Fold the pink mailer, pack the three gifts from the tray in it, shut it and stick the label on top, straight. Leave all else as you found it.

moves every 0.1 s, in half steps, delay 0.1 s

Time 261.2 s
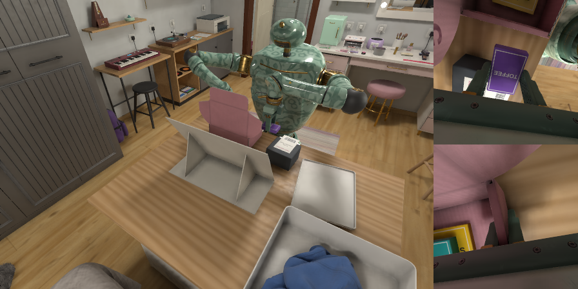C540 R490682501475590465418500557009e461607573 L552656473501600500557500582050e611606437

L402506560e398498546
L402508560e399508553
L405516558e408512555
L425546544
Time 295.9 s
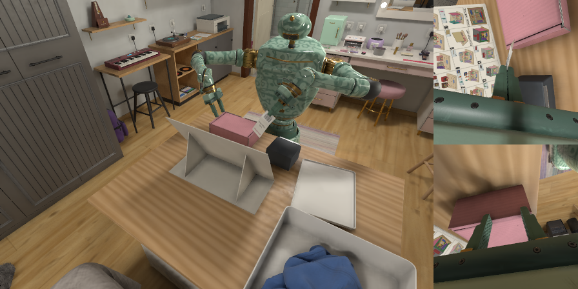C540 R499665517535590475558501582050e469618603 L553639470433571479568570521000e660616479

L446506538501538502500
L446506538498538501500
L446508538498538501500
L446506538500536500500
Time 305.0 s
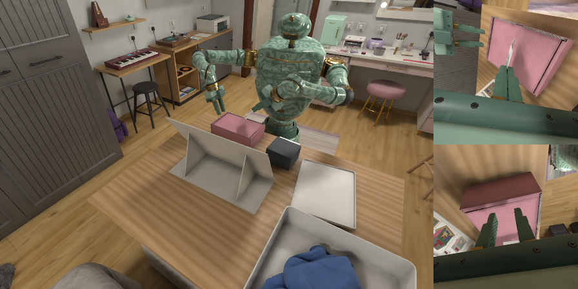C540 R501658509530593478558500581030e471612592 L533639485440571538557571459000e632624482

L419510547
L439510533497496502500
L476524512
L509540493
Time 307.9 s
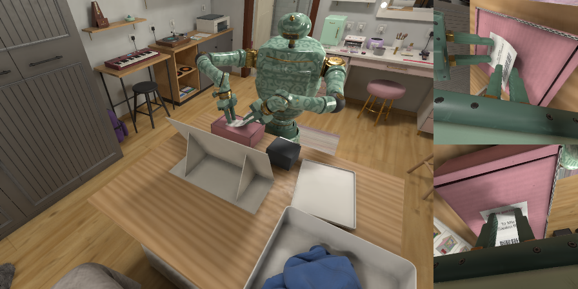C540 R514665497524595481559501581030e476613576 L529657485439571535557571458013e631635484

hold
hold
hold
L499502498
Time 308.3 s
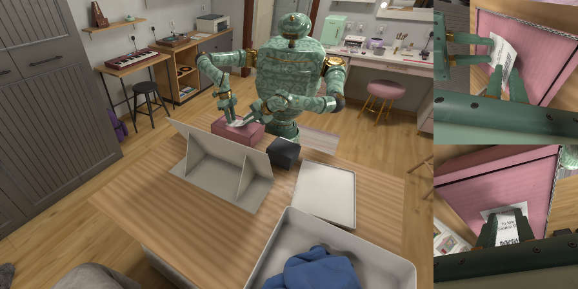C540 R514665497524595481559502581030e476613576 L529657485439571535557571458013e631635484

hold
hold
L503502495
L508500494
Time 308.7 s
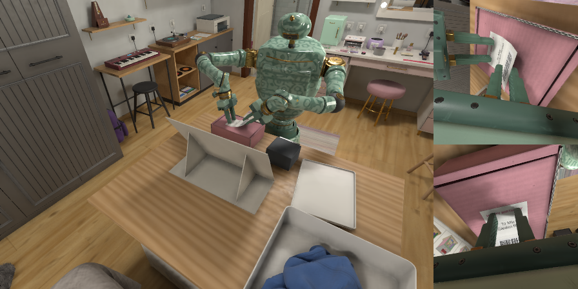C540 R514665497524595481559501581030e476613576 L530657485439571535557571458013e631635484

L512500490
L514500489
L519500485
L520498484
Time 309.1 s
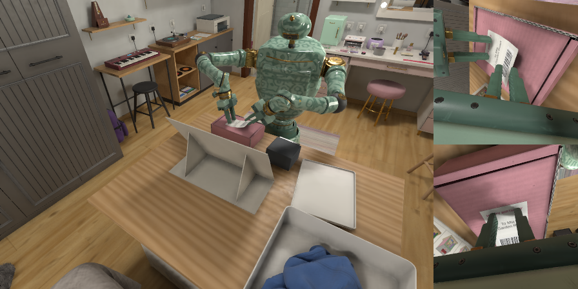C540 R514665497524595481559501581030e476613576 L533657482439571535557570458013e634635483

L514498489
hold
hold
L500502500
R501510502 L503498498
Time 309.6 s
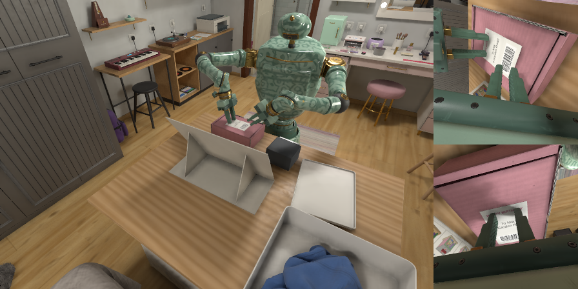C540 R514665497524595481559501581030e476613576 L534656481439571535557571458013e635635482

R501500502 L520484484502500499500
R506492498 L539468469503502498540
R529490479 L556454455503504498540
R552496463 L566446448503504498540e534458488
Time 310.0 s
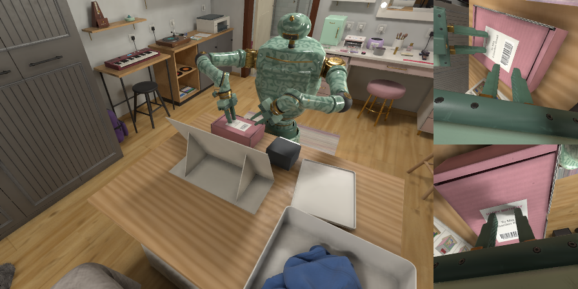C540 R516663495525595482559500581030e477612573 L541650475440571537558570458052e639631481

R546512471 L569444442504504499540e532454489
R518520488 L566446442503504498540
R501516502 L553456455503504498520
L538468467
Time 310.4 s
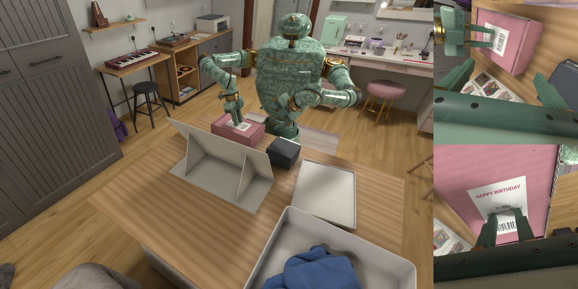C540 R522664491524595481559501581030e480613568 L555638464442571540557571458110e644623479

L521488481
R498510504
R498500504 L498502501
R504492499
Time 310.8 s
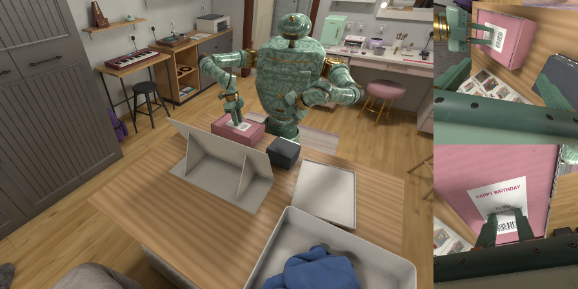C540 R522664491524595481559501581030e480613568 L558636461442571541557571459110e645622479

R528490480
R554496465
R543512471
R518522488
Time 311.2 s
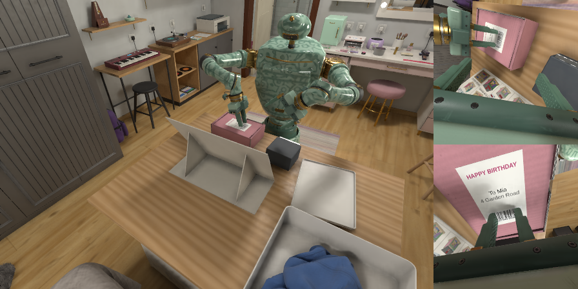C540 R530664486525595482558500581030e484612561 L558636461442571541557571459110e645622479

hold
R498512504
hold
hold
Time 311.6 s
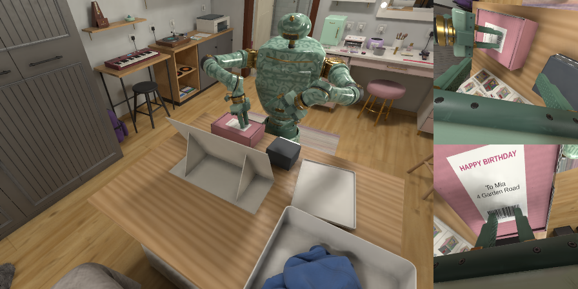C540 R530665486525595481559501581030e484613561 L557636462442571541557571459110e645622479

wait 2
R495484507e499480506
R487458513
R468438528
R451440544502500499540
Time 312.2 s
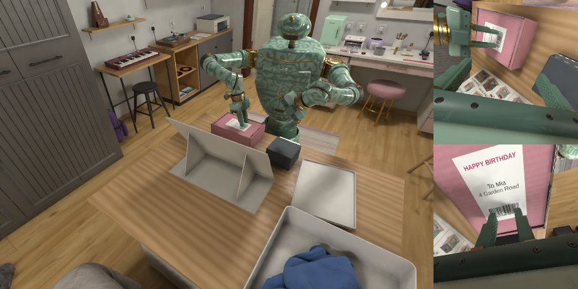C540 R528659487525595482559500581030e483608564 L557636461442571541557571459110e645622479

R437448556502500499540
R434452558500500500540
R432454559500500500540
R432454559
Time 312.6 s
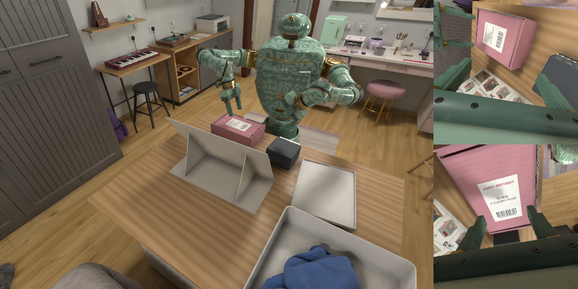C540 R515648498525595481559501581070e477604578 L557636461442571541557571459110e645622479

R432456559 L501502502
R434456558
R443464548
R459476535
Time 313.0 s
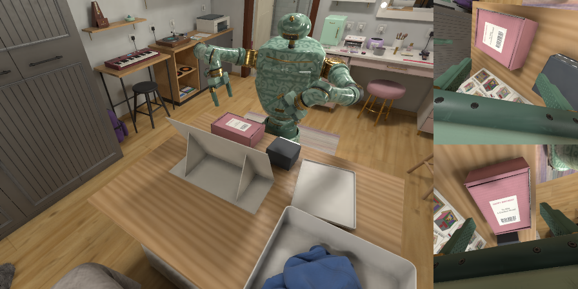C540 R501638510525595481559500581110e473602591 L557636461442571541557571459110e645622479

R479488519
hold
hold
hold
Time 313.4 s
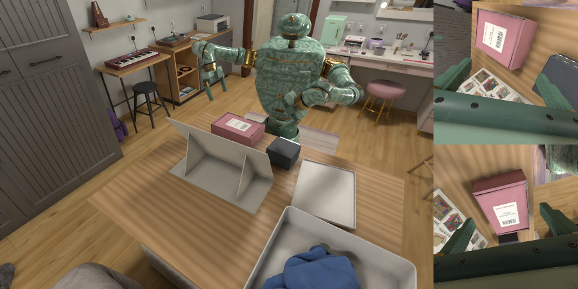C540 R498635513525595482559500581110e473601593 L557636461442571541557571459110e645622479

hold
hold
hold
hold
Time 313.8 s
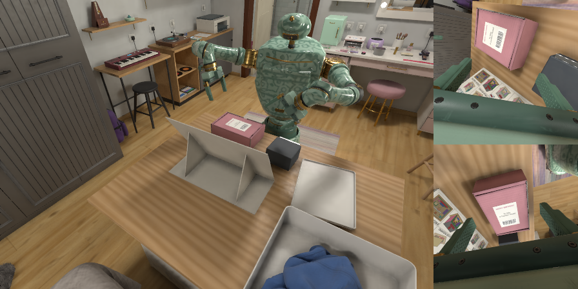C540 R497635513525595482559500581110e473601593 L557636461442571541557571459110e645622479

hold
hold
hold
hold
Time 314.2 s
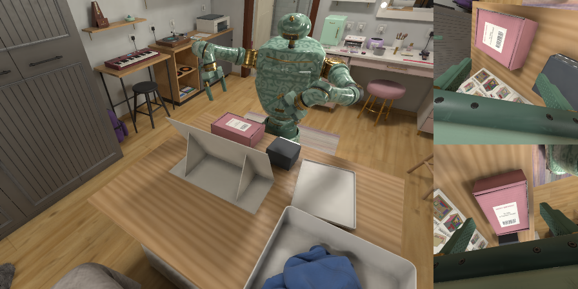C540 R497635513525595482559500581110e473601593 L557636461442571541557571459110e645622479

done
